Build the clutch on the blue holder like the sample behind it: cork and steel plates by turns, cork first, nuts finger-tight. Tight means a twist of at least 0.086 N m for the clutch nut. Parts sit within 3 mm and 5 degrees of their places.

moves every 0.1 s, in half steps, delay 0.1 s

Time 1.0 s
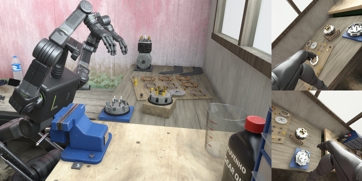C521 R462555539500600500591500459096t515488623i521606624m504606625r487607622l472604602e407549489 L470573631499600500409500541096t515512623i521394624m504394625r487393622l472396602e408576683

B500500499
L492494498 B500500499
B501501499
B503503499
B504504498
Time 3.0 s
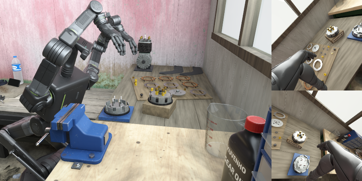C521 R473555539500600500589500454096t515488623i521606624m504606625r487607622l472604602e417549493 L486573631500600500411500546096t515512623i521394624m504394625r487393622l472396602e428577686

B508508495
B507507495
B506507495
B506507496
B506507496
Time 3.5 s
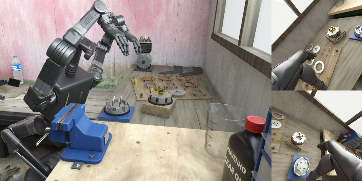C521 R478555539500600500588500452096t515488623i521606624m504606625r487607622l472604602e421549494 L492573630500600500412500548096t515512623i521394624m504394625r487393622l472396602e435577687

B506506496
B505505496
B504505497
B504505498
B504504498
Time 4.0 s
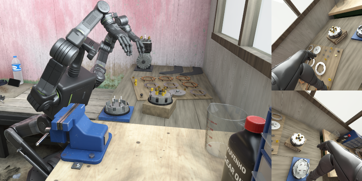C521 R481555539500600500587500451096t515488623i521606624m504606625r487607622l472604602e424549495 L497573630500600500413500549096t515512623i521394624m504394625r487393622l472396602e440577687

B503503498
B502502498
B502502498
hold
hold
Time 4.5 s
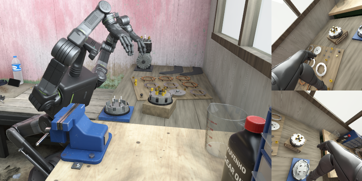C521 R483555539500600500587500451096t515488623i521606624m504606625r487607622l472604602e425549495 L499573630500600500413500549096t515512623i521394624m504394625r487393622l472396602e443577687

hold
hold
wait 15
Lm500502500
Li498500500m500519499r500511501l500502501
Li496500500m500544485r500542494l502524507
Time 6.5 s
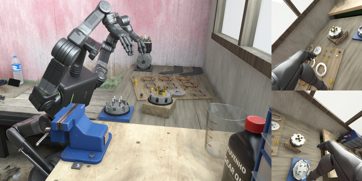C521 R483555539500600500587500451096t515488623i521606624m504606625r487607622l472604602e425549495 L499573630500600500413500549096t515512623i521394624m504395625r487393622l472396602e443577687

Li495500500m501555462r502563467l506554496
Lm502541456r503550448l507561468
Li498500500m502517469r502523457l505538455
Lm501504488l501511465
Lm500501494l500500486
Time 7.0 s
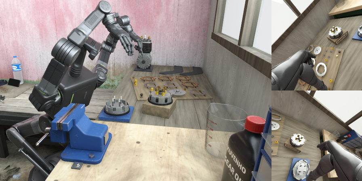C521 R483555539500600500587500451096t515488623i521606624m504606625r487607622l472604602e425549495 L499573630500600500413500549071t515512623i516395624m506456579r490460572l479463570e443577687

Li500501500m500500496r500499495l500499494
R483502487500500498500 L504506508500506500500t500494501i500506501
R464508466498500496500 L515520519500516500500t500489501i500511501
R445516444496500494500 L526536535500526500500t500488501i500514498m500500499
R435518435496500492500e450512420 L534550543500534500500t500489499i500514492
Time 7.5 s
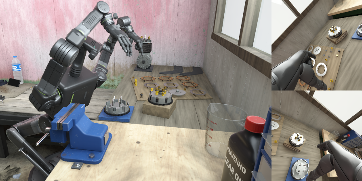C521 R479557535502600499587498451096t515488623i521606624m504606625r487607622l472604602e421550487 L501575633500600500416500555059t515504624i516404625m506456575r490460566l478461560e447583690

R431520431496500492500e442514418 L540558548500540500500t500489493i500514484e549582520
R429520429496500492500e439518423 L542562550502542498500t500488485i501511485e529568515
R429520429496500492500e439522425 L540566552502540498500t500490484i501510491e507550512
R429520429496500494500e437526431 L540570550502540500500t501491489i501508498e502544510
R429520429496500494500e435530435 L542576552500540500500t501489495i500505500e504540508
